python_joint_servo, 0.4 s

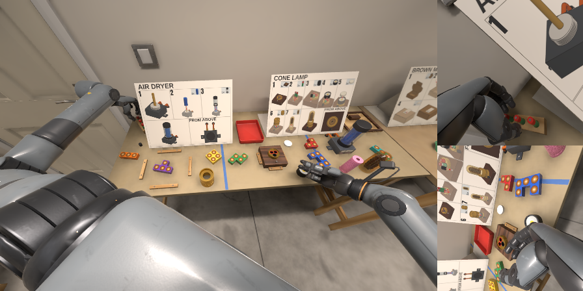R joints 6 62 -22 123 93 -40 98, 505 -113 129, 1 100 0, 57 -1 -82, 30, tips 17 24 124, 26 70 125, 6 70 125, -13 40 67. L joints -25 68 26 91 72 -55 0, 425 682 99, 0 0 -100, -97 -26 0, 30, tips 17 -24 124, 26 -70 125, 6 -70 125, -13 -40 66. Torso joints 700. Base. Head 28 52. Camera 116 36 588, 54 29 -79, 48 -88 0
right.servo_j([0.096, 1.080, -0.389, 2.150, 1.616, -0.704, 1.714])
right.gripper.move(0.030)
right.move_thumb(0.017, 0.024, 0.124)
right.move_index(0.026, 0.070, 0.125)
right.move_middle(0.006, 0.070, 0.125)
right.move_ring(-0.013, 0.040, 0.067)
left.servo_j([-0.430, 1.193, 0.451, 1.593, 1.250, -0.951, -0.003])
left.gripper.move(0.030)
left.move_thumb(0.017, -0.024, 0.124)
left.move_index(0.026, -0.070, 0.125)
left.move_middle(0.006, -0.070, 0.125)
left.move_ring(-0.013, -0.040, 0.066)
torso.move(0.700)
base.move(0.000, 0.000, 0.000)
head.move(0.496, 0.905)

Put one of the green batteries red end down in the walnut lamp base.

right.gripper.move(0.029)
left.servo_j([-0.438, 1.189, 0.457, 1.601, 1.246, -0.950, 0.001])
left.gripper.move(0.027)
left.move_thumb(0.017, -0.026, 0.124)
left.move_index(0.026, -0.068, 0.125)
left.move_middle(0.006, -0.068, 0.125)
